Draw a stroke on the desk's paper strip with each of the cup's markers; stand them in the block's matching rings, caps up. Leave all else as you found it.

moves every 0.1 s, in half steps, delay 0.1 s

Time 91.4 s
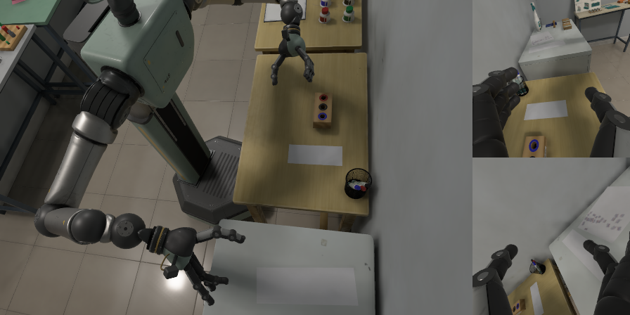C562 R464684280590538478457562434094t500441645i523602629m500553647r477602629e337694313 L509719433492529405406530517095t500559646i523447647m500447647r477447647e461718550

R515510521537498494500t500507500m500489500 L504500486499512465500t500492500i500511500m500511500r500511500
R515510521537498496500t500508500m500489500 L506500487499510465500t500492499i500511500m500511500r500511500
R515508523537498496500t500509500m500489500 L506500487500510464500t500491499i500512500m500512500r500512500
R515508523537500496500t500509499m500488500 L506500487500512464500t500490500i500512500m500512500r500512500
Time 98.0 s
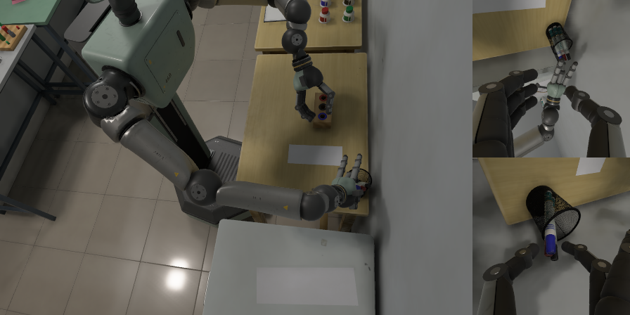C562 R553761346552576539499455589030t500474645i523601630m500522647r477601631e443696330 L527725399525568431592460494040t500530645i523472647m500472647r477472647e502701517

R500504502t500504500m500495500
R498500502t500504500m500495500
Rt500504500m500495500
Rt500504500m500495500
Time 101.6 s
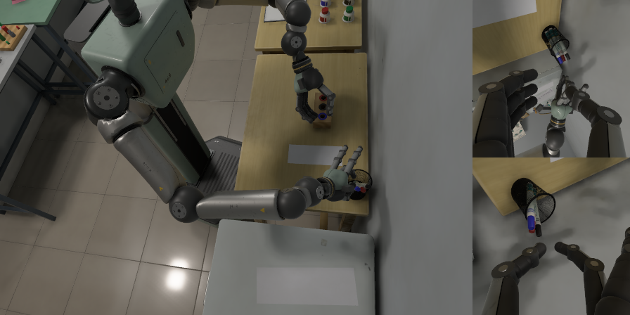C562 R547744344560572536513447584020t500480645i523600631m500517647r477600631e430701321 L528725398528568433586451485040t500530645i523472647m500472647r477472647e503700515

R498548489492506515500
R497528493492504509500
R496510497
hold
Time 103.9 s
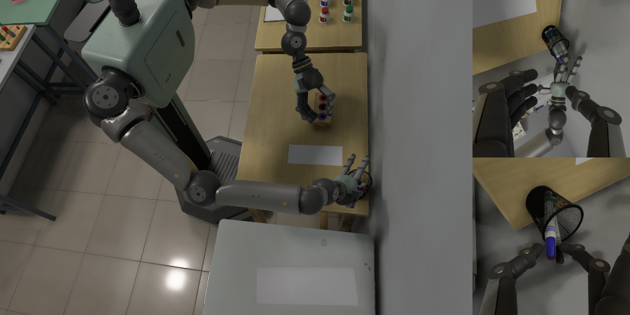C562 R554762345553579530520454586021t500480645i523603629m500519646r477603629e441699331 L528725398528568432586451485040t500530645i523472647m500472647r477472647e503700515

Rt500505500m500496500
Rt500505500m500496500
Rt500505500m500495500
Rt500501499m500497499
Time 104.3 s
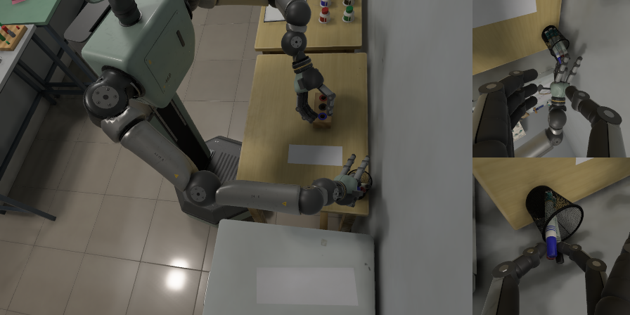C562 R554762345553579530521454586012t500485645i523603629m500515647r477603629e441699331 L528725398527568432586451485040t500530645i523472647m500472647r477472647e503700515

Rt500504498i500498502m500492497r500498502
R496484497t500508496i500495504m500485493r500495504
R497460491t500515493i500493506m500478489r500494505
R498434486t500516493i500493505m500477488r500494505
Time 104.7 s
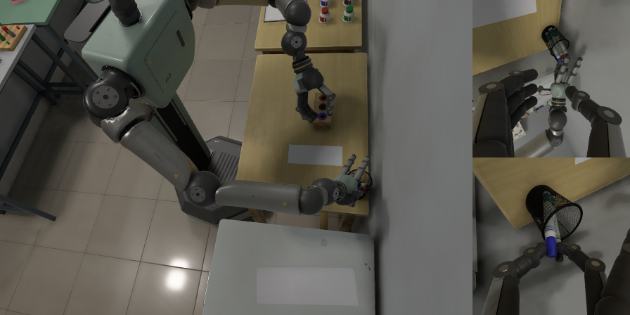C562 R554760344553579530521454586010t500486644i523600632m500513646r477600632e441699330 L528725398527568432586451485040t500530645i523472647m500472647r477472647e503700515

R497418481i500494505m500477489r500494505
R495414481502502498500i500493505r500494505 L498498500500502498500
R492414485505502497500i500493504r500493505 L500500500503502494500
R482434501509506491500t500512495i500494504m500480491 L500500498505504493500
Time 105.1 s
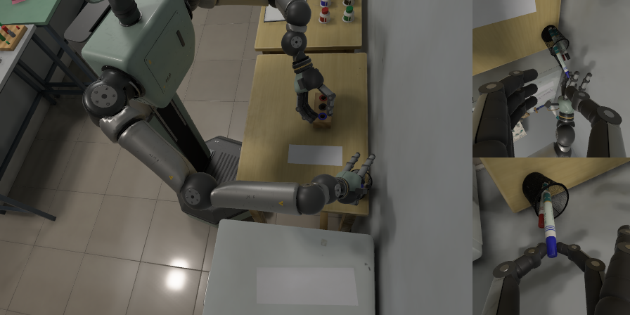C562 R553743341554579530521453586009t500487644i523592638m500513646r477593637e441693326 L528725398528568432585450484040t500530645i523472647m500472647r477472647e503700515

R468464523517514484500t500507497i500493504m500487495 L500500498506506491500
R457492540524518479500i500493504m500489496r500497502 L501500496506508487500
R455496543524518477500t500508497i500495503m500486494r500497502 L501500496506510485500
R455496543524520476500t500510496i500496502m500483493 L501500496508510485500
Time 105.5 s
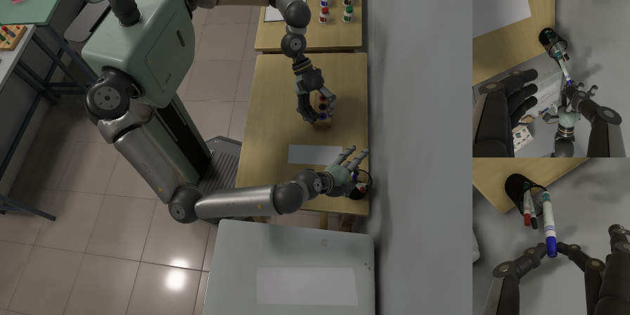C562 R547736346566567533523440577010t500486644i523584643m500513646r477588640e429702320 L529726397530569434580444477040t500530645i523472647m500472647r477472647e504700514

R457496544524520476500t500512495i500497501m500480491 L502502498509510483500
R454496545526518476500t500514494m500478489 L503502496509510483500
R456494546526518476500t500515493i500498501m500476488 L501502496509510483500
R457496544524518476500i500498501 L501502496508510485500
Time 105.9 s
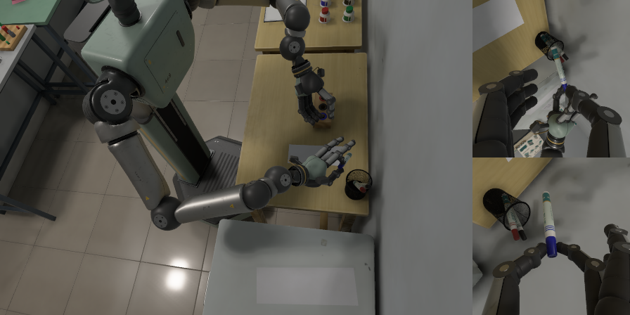C562 R538735355581548533521424561009t500487644i523580644m500513646r477586642e410718321 L530727396533569436570437468040t500530645i523472647m500472647r477472647e505699512

R456496546524520476500 L503502496508510485500
R456496546524520476500 L502500498508510485500
R458496546524520476500 L500500498506508487500
R461496544524518477500 L500500500504506490500
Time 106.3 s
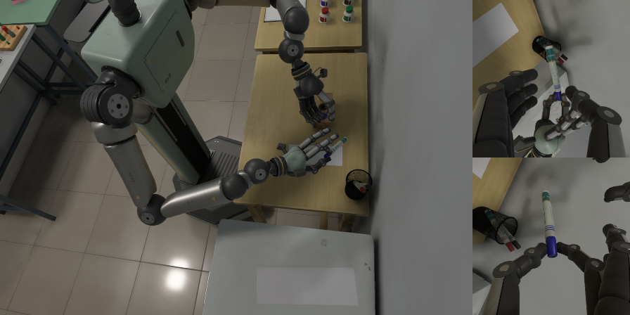C562 R529734364592528527514411543008t500487644i523578645m500513646r477586642e391731328 L531727395536569438560432459040t500530645i523472647m500472647r477472647e506698511

R459496544524518477500 L500502500503504492500
R464494537522518479500t500512495i500499500m500480491 L500500500503502494500
R471498528517514484500t500511496m500482492
R483498518510508489500t500509497m500485494
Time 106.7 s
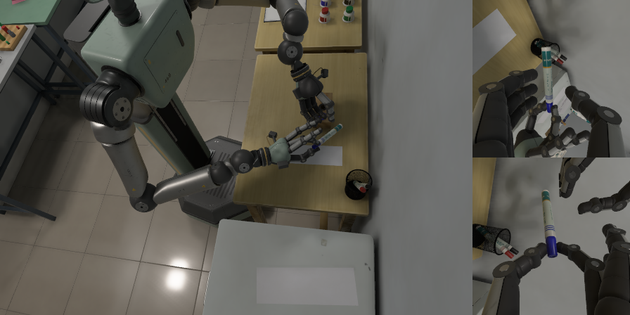C562 R521733373598509517505404527009t500487644i523578645m500513646r477586642e378741343 L531728395538569438555430456040t500530645i523472647m500472647r477472647e506698510

R492498509t500506498m500490496
R498498502500502498500
hold
L498498502
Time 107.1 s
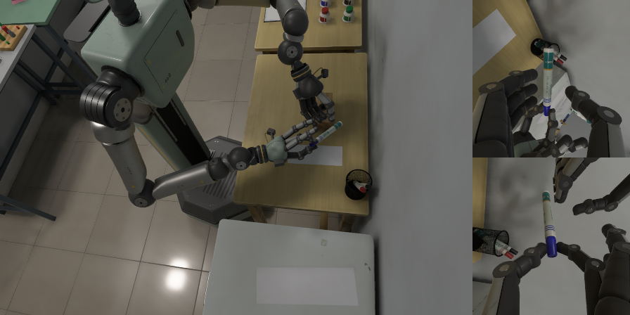C562 R520733374599506515502403524010t500486644i523577645m500513646r477586642e374743348 L531728395538569438555430456040t500530645i523472647m500472647r477472647e506698510

hold
hold
L498498502
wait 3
L500510498497502504500t500496500i500504500m500504500r500504500
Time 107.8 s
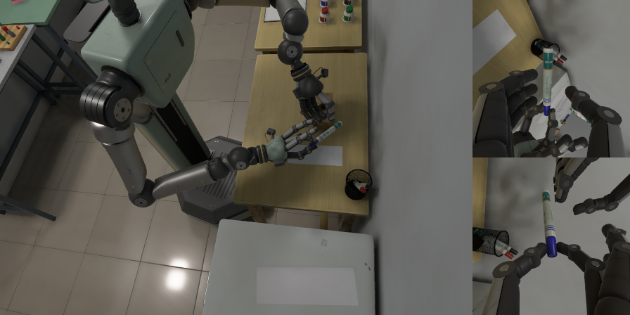C562 R520733374599506515502403524010t500486644i523577645m500513646r477586642e374743348 L531728395538569438556430456040t500530645i523472647m500472647r477472647e506698510

L503522492495502507500t500495500i500505500m500505500r500505500
L506530485493502507500t500495500i500505500m500505500r500505500
L509530479493502505500t500495500i500505500m500505500r500505500
L509528481t500495500i500505500m500505500r500505500
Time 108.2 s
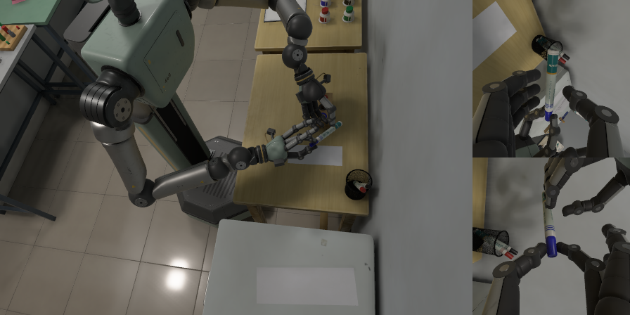C562 R520733374599506515502403524010t500486644i523577645m500513646r477586642e374743348 L533733393534568435558431458031t500525645i523477647m500477647r477477647e504701511

L506518485t500495500i500505500m500505500r500505500
L502510490t500495500i500505500m500505500r500505500
L499502494500500500500t500495500i500505500m500505500r500505500
Lt500495500i500505500m500505500r500505500
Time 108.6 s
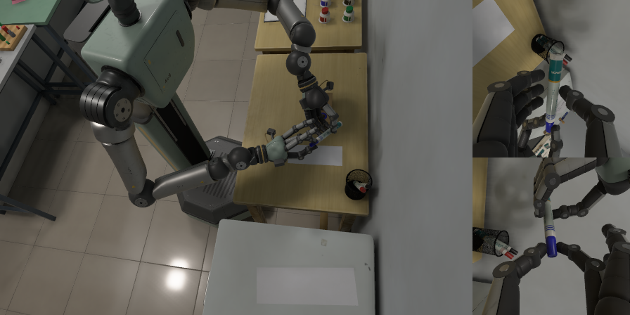C562 R520733374599506515502403524010t500486644i523577645m500513646r477586642e374743348 L534737390534568435558431458020t500520645i523483647m500483647r477483647e503704510

Lt500495500i500505500m500505500r500505500
Lt500498500i500506500m500505500r500505500
Li500501500m500501500r500501500
Lt500488495i500506497m500506497r500506497
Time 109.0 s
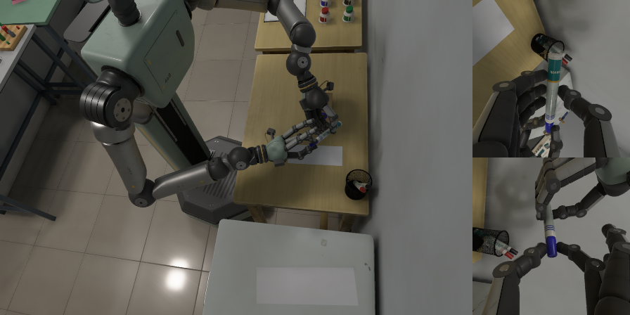C562 R520733374599506515502403524010t500486644i523577645m500513646r477586642e374743348 L534737389534568435559431458014t500518646i523487647m500487647r477487647e503704509

Lt500477489i500511495m500511495r500511495
Lt500469483i500515493m500515493r500516493
Lt500471484
Rt500505498m500492497 Li500515493m500515493
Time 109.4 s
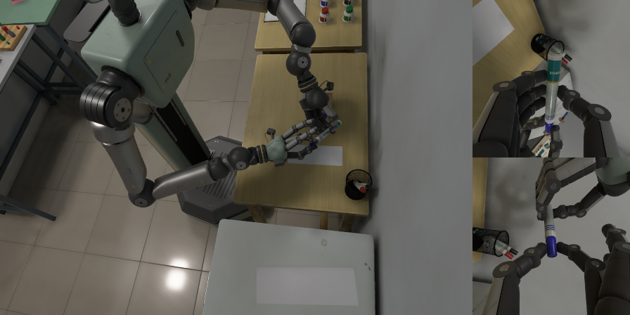C562 R520733374599506515502403524010t500486644i523577645m500513646r477586642e374743348 L534737389534568435559431458010t500515644i523487646m500487646r477487646e503704509

Rt500502499m500497499
Rt500499500m500501500
hold
Rt500499500m500501500
Rt500499500
Rt500497500m500503500
Rt500492500i500508496m500506500r500505496
Rt500492500i500514492m500507500r500509494
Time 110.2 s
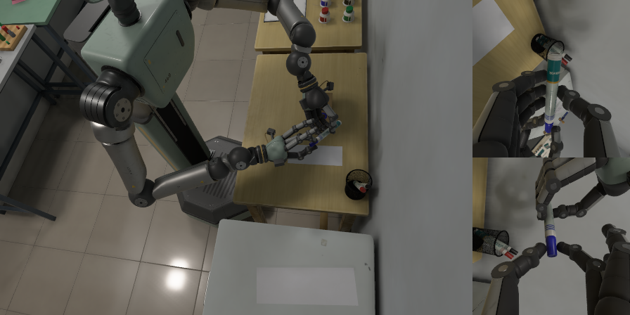C562 R520733374599506515502403524014t500484645i523577645m500516646r477586642e374743348 L534737389534568435559431458010t500515644i523487646m500487646r477487646e503704509

Ri500514492r500513491
Ri500513492r500510492
Ri500510494
Ri500508494r500504497
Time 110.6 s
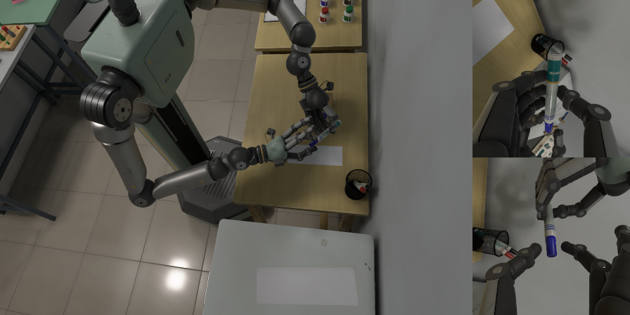C562 R520733374599506515502403524028t500476645i523592637m500522647r477597634e374743348 L534737389534568435559431458010t500515644i523487646m500487646r477487646e503704509

Ri500507495
hold
Rr500504496
Ri500504496r500504496
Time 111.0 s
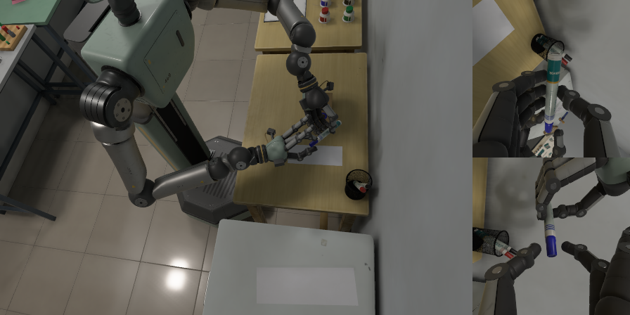C562 R520733374599506515502403524029t500476645i523599632m500523647r477599633e374743348 L534737389534568435559431458010t500515644i523487646m500487646r477487646e503704509

R498498502
R495498503
R493498507i500503498
hold
Ri500503497
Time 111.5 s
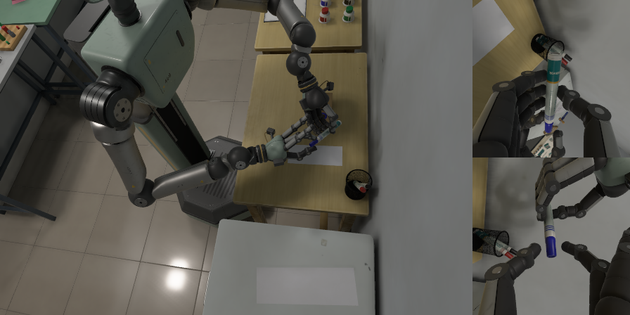C562 R520733375599506515502403524029t500476645i523600632m500523647r477598633e374743348 L534737389534568435559431458010t500515644i523487646m500487646r477487646e503704509

Ri500501499
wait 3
R496498499t500503500m500497500
Rt500505500m500495500
hold
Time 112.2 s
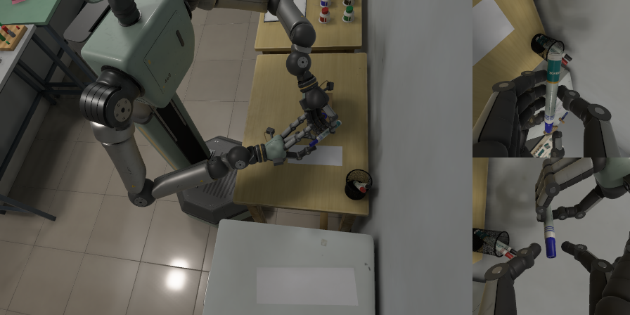C562 R519733375599506515502403524029t500476645i523602629m500522647r477598633e374743348 L534737389534568435559431458010t500515644i523487646m500487646r477487646e503704509

Rt500504500m500495500
R500500502t500504500m500495500
Rt500504500m500495500
Rt500504500m500495500
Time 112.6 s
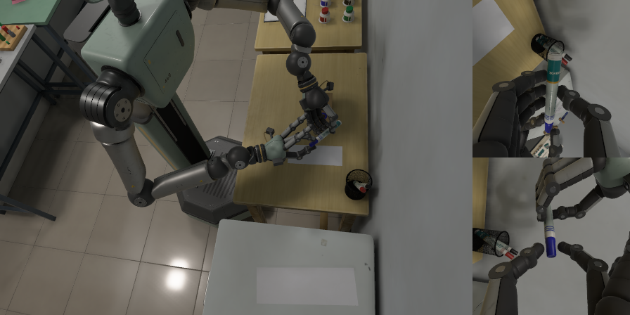C562 R519733375599506515502403524018t500481645i523602629m500516647r477598633e374743348 L534737389534568435559431458010t500515644i523487646m500487646r477487646e503704509

Rt500504500m500495500
Rt500501500m500499499
Rt500506498i500498502m500490496r500503497
Rt500513494i500494505m500479489r500500499 L498498502i500515494r500516493
Rt500522489m500467481r500498502 L500500502
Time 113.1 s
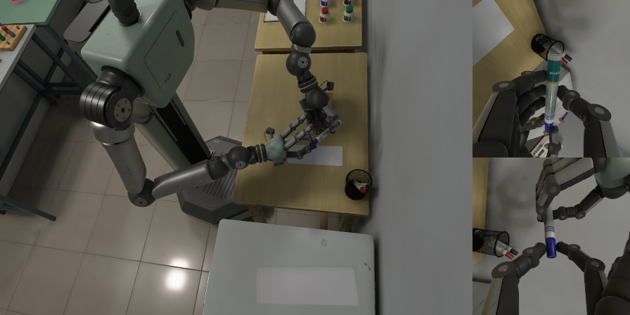C562 R519733375599506515502403524012t500484645i523602629m500513647r477598633e374743348 L534737389534568435559431458010t500515644i523487646m500487646r477487646e503704509

Rt500527484i500494505m500461473r500496503 L501500504
Ri500494505r500496503 L507500509
Rt500527485i500494505m500461473r500495503 L510500512
R496496497i500493505r500495503 L514502514
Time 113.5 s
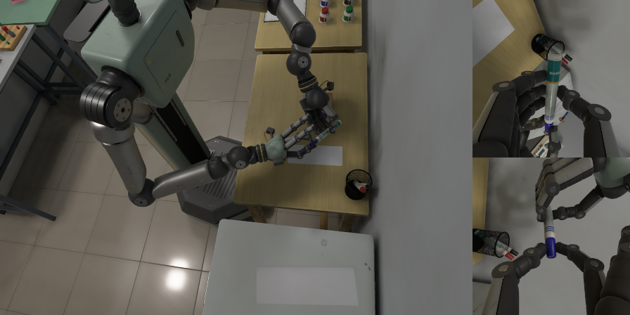C562 R520733375599506515502403524008t500486644i523596635m500512646r477593637e374743349 L534737390533568434558431458010t500515644i523487646m500487646r477487646e503704510

Ri500496503r500495503 L516504517
Rr500494504 L519504519
Ri500499501r500494504 L514502514
L523506522
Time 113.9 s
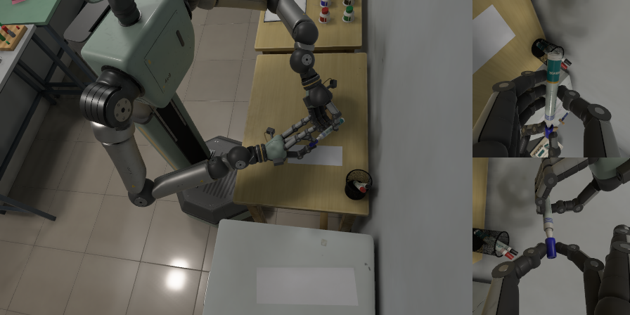C562 R520733375599506515502403524008t500486644i523590639m500512646r477587641e374743348 L538738393534568435558431458010t500515644i523487646m500487646r477487646e503704512

Rr500499501 L527514531502502498500
L516520527512508490500
Rr500502499 L495524515519514483500
Rr500504497 L483524507524514479500
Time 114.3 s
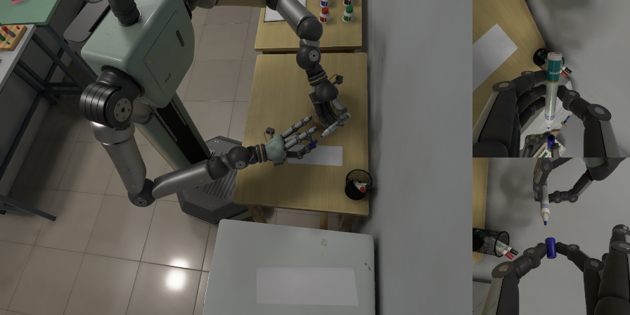C562 R520733375599506515502403524008t500486644i523589640m500512646r477585643e374743348 L543741398534569436555430454010t500515644i523487646m500487646r477487646e502703516

L481526505526516478500
L479526505526516476500
L479526505524516477500
L479526505524516477500
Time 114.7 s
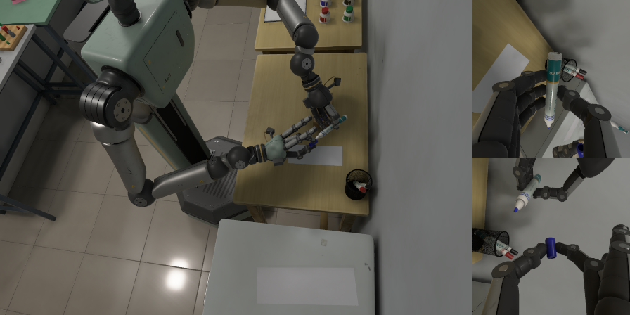C562 R519733375599506515502403524008t500486644i523589640m500512646r477584643e374743348 L539747399539574445537433436010t500515644i523487646m500487646r477487646e503702513

L481526505524516477500
L481526505524516477500
L481526505526516478500
L479526505526514480500
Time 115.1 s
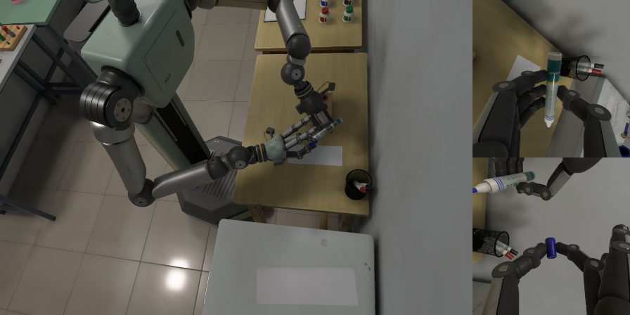C562 R520733375599506515502403524008t500486644i523589640m500512646r477584643e374743348 L535754401545576454517441421010t500515644i523487646m500487646r477487646e504703510

L479528505524514479500
L481526505524516477500
L481526507524516477500
L479526507524516477500
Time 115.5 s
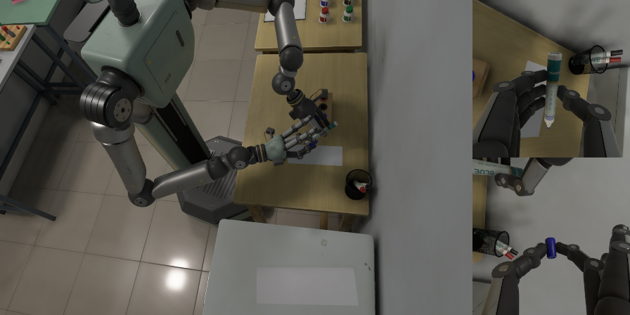C562 R520733375599506515502403524008t500486644i523589640m500512646r477584643e374743348 L531760402553576462499456410010t500515644i523487646m500487646r477487646e504703506

L479528505524516477500
L481528505524514479500
L481530505521514481500
L487536504514510486500
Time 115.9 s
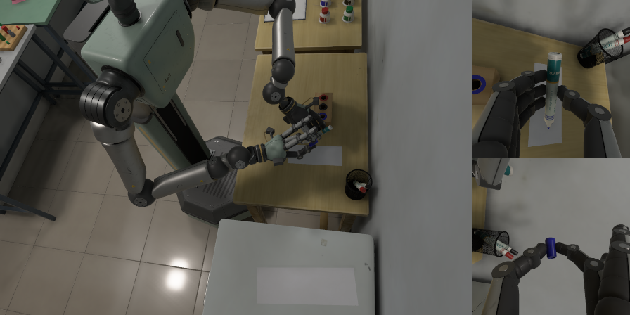C562 R519733375599506515502403524008t500486644i523589640m500512646r477584643e374743348 L527767403561573469482474405010t500515644i523487646m500487646r477487646e505704502

L493540503507504493500
L498526502
L498506502
L498498502500500500500t500473485m500516493r500517492
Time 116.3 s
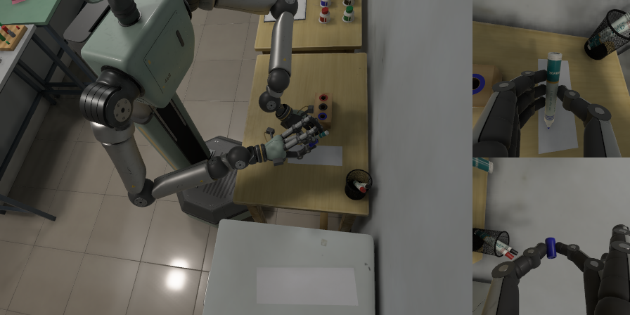C562 R520733375599506515502403524008t500486644i523589640m500512646r477584643e374743348 L526774404565571471476483404010t500515644i523487646m500487646r477487646e507701498

hold
L498500500
L502514498
L507526497
